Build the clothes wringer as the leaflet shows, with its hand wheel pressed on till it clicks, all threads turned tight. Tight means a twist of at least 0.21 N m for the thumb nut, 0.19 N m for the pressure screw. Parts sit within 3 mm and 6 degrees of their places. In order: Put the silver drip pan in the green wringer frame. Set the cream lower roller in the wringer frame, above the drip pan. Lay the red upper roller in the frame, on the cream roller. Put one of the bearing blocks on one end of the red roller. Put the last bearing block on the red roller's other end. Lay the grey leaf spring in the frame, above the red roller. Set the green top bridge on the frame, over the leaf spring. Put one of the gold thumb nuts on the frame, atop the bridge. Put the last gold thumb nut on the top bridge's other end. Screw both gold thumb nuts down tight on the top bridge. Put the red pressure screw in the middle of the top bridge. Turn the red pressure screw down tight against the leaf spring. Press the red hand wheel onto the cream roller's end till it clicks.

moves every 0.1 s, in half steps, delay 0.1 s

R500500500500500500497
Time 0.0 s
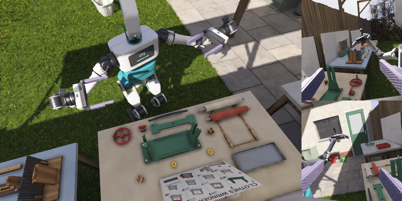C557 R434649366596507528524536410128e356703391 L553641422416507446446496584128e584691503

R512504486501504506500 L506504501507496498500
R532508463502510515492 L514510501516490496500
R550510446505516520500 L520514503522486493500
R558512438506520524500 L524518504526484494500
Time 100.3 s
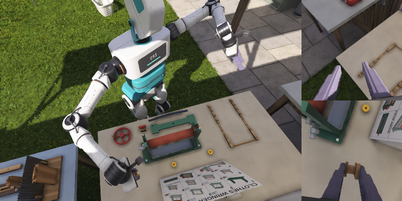C557 R461707272509599508536504407030e401646318 L624671411558579479467500406049e590625500

R504460512496536502500
R505460515496538502500
R504460517496538502500
R506464518497536501500
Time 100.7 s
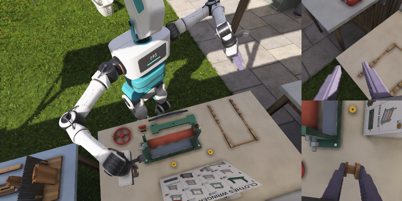C557 R462698275509600502508501400030e398644319 L624671411558579479467500406049e590625500

R506464520497536501500
R507466523497536501500
R510468525497538501500
R511470528497538501500
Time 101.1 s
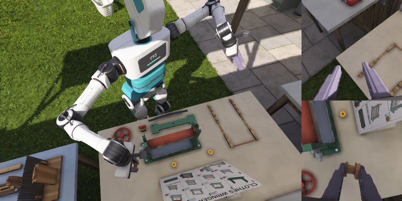C557 R464690279508600497480499402030e396642319 L624671411558579479467500406049e590625500

R510474530497536498500
R508478533497536498500
R509480534497538498500
R513482536497538498500
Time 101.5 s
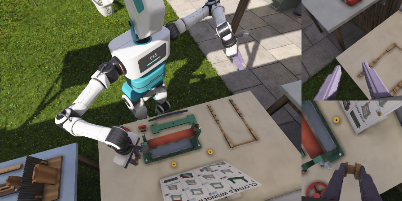C557 R466685286508599491454496411030e395641320 L624671411558579479467500406049e590625500

R513486539497536498500
R512488538498536496500e498488503
R512488538496536495500
R512488538496536495500
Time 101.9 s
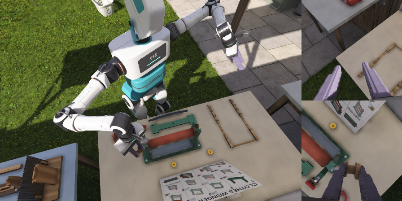C557 R469682295507599486431495428030e394639321 L624671411558579479467500406049e590625500

R512490538496538495500
R512490538497538493500
R513492539497536493500
R513494539497536493500
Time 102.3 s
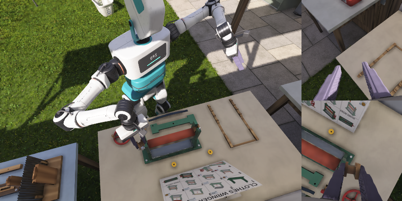C557 R471680303507598480414496450030e396638320 L624671411558579479467500406049e590625500

R512500538497536493500
R510510532497534493500
R506524520497528493500
R502530508498520496500
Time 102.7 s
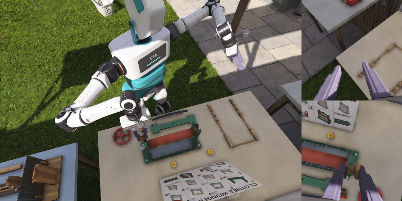C557 R474681310506597476405499470030e398638319 L624671411558579479467500406049e590625500

R499522502
hold
hold
hold
R498514499500502500500
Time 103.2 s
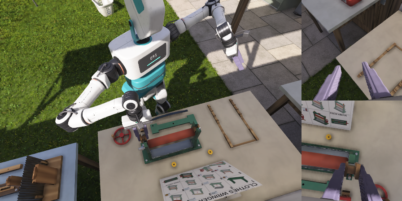C557 R473685310506597475403500476030e397639319 L624671411558579479467500406049e590625500

R498528496
R501532498
R504528500
R505528503
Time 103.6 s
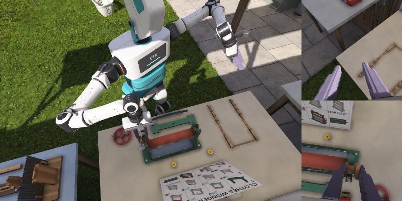C557 R473691310506597475403500477030e397641319 L624671411558579479467500406049e590625500

R502526501
R500516500501500498500
hold
hold
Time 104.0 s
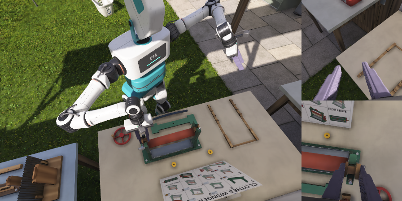C557 R474695310506597475403500477030e396642320 L624671411558579479467500406049e590625500

R500524500
R500546500
R500552500
R500542500
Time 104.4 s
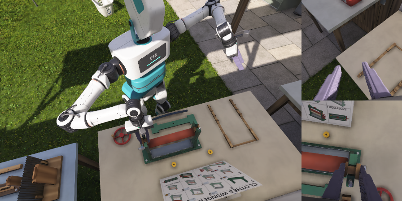C557 R474700310506597476403500477030e395644320 L624671411558579479467500406049e590625500

R499524502
hold
hold
R500502500500500500516
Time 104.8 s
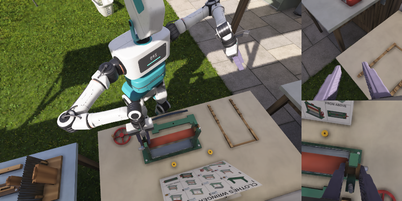C557 R474705310506597475403500477030e395645320 L624671411558579479467500406049e590625500

hold
hold
hold
hold
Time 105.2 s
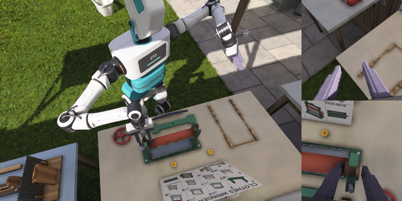C557 R474706310506597475403500477046e395646320 L624671411558579479467500406049e590625500

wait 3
R499472506500498500500
R497442512500494500500
R499418513503484499500
R501404513504474500497e499470502
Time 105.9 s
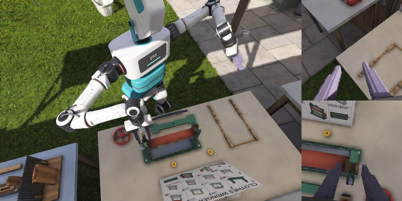C557 R473697312507597476404501474046e395644320 L624671411558579479467500406049e590625500

R504398512504470500500e507468497
R509398515503470499500e513468494
R513400520504470498500
R517400525504468498500
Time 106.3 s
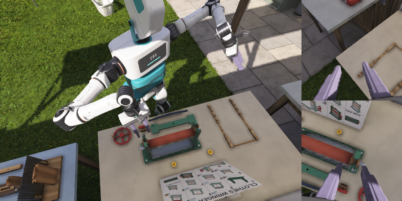C557 R475672315514597481413503450043e397636319 L624671411558579479467500406049e590625500

R524408536502468497500
R533424549501470498500e540454489
R544462565501470498500e539460491
R553502578500470496497
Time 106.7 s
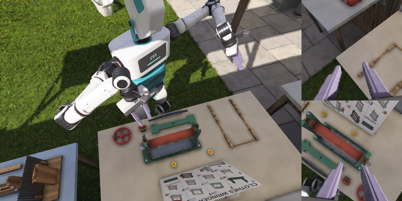C557 R482657326520597486428505431043e406627317 L624671411558579479467500406049e590625500

R552540575500470496500 L500500500
R547564567501468494500
R542578561501468494500
R538582557500470493500
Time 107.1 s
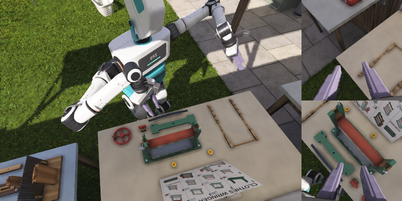C557 R493669341526596491446507416040e413630314 L624671411558579479467500406049e590625500

R538584552500470493500
R539584550500468493500
R546582543498468492500e529536492
R554580538498470492497
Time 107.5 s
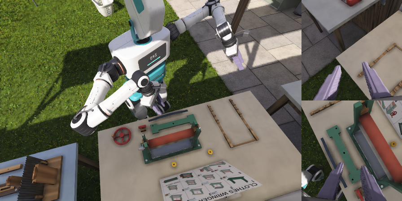C557 R502687352532595497467508406040e420638312 L624671411558579479467500406049e590625500

R554580538498472492500
R550582541496472491500
R541584544496472491500
R533584549496472491500
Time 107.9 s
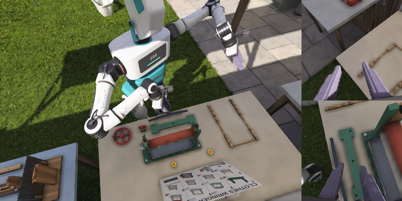C557 R512705361537593503489507401037e430649312 L624671411558579479467500406049e590625500

R525584554495472490500
R517586556495472490500
R513586555495472490500e519554514
R511584550493474489500e517550515
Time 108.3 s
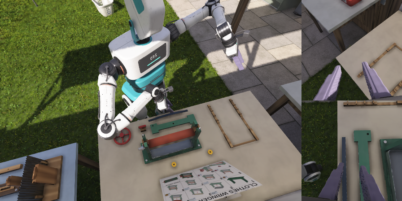C557 R516722372542591507508504400037e435659313 L624671411558579479467500406049e590625500

R508574533495478490500
R505558515497486493500
R503532502499494497500
hold
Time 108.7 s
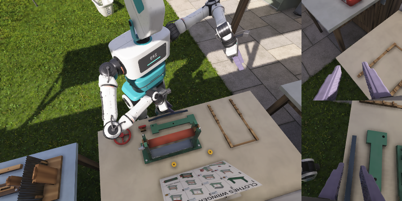C557 R518736378546588510522500403037e436668316 L624671411558579479467500406049e590625500

hold
hold
hold
R483518494
R467538489
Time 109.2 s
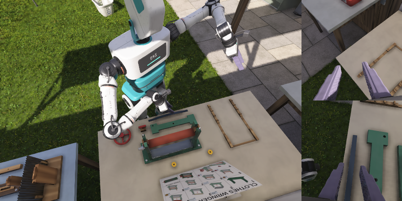C557 R517738378546588510522500403037e434670317 L625671411558579479467500406049e590625500

R468550492
R480554494
R489554498499500502500
R497546498e500516507
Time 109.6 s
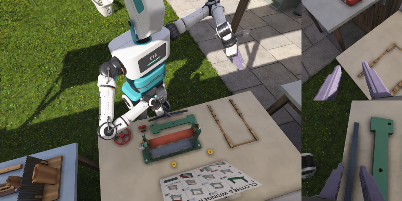C557 R512749376546588510522500403037e428674319 L624671411558579479467500406049e590625500

R500526500
R500508500
hold
R500500500500500500463
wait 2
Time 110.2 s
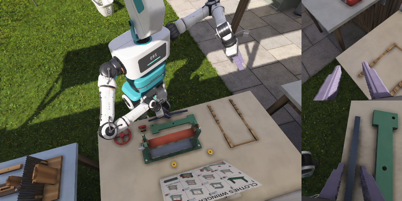C557 R512753376546588510523500403037e428675319 L624671411558579479467500406049e590625500

hold
hold
hold
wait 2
R500468500
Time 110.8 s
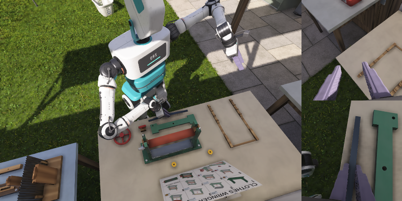C557 R512753376546588510523500403015e428675319 L624671411558579479467500406049e590625500

R500436500
R506410499e510454480
R509398494e515442479
R520394479e514434478
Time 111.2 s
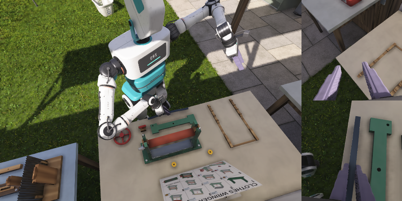C557 R512738376546588510523500403015e430666316 L624671411558579479467500406049e590625500

R527398468e507434481
R519400458e491430485
R506402452e471432489
R492404448e454436495
